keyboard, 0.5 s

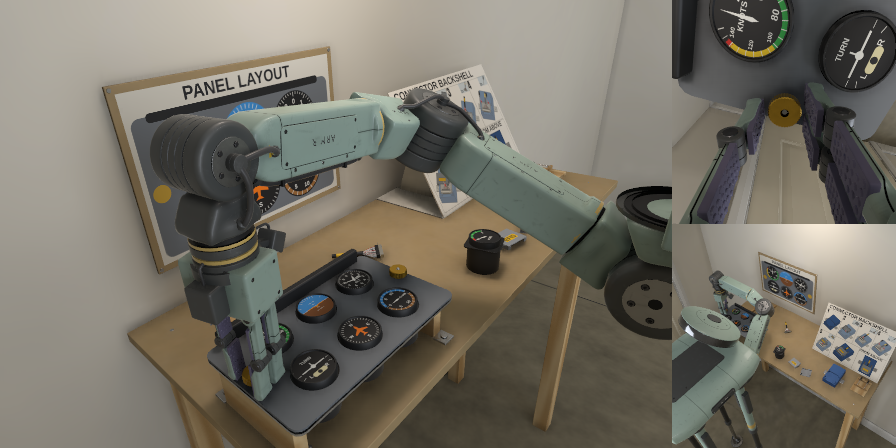R -121 359 370, 0 100 0, 89 0 -45, 32. Base. Camera 459, -3 45 89, 100 7 0

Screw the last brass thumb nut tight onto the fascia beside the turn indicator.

> r1 s1 q48
